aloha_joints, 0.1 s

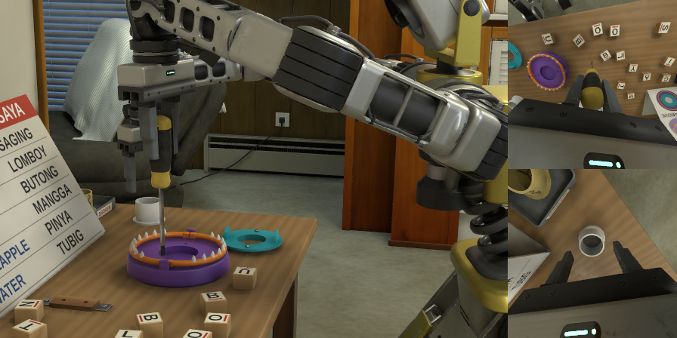R joints 98 39 -105 66 -80 85 71, 557 -291 79, 0 0 -100, -72 -70 0, 72. L joints 116 33 -96 79 111 -105 12, 483 183 260, -3 2 -100, 56 83 0, 31. Torso joints 309. Base. Camera 366 1322 522, -1 -97 -25, -100 1 1
[2.033, 0.579, -1.672, 1.370, 1.934, -1.831, 0.215, 0.29, 1.718, 0.687, -1.826, 1.154, -1.401, 1.476, 1.244, 0.66, 0.309, 0.000, 0.000, 0.000]

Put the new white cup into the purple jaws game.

[2.033, 0.578, -1.672, 1.369, 1.934, -1.832, 0.214, 0.20, 1.702, 0.683, -1.828, 1.149, -1.406, 1.461, 1.242, 0.66, 0.309, 0.000, 0.000, 0.000]
